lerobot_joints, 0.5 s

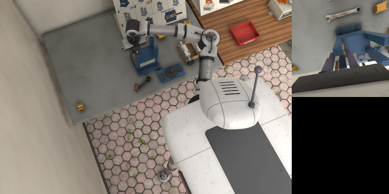R joints 38 98 -85 101 -81 94 -116, 731 113 167, 0 0 -100, -1 -100 0, 37. Torso joints 649. Base. Camera -6 351 1587, 31 -12 -94, -39 -92 -1
{"j1.pos": 38.3, "j2.pos": 98.0, "j3.pos": -84.8, "j4.pos": 101.2, "j5.pos": -80.9, "j6.pos": 93.6, "j7.pos": -116.0, "grip.pos": 33, "t1.pos": 649.1, "forward.pos": 0.0, "left.pos": 0.0, "turn_left.pos": 0.0}

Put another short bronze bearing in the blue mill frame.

{"j1.pos": 29.7, "j2.pos": 103.0, "j3.pos": -81.7, "j4.pos": 96.6, "j5.pos": -76.8, "j6.pos": 96.6, "j7.pos": -111.1, "grip.pos": 43, "t1.pos": 649.0, "forward.pos": 0.0, "left.pos": 0.0, "turn_left.pos": 0.0}
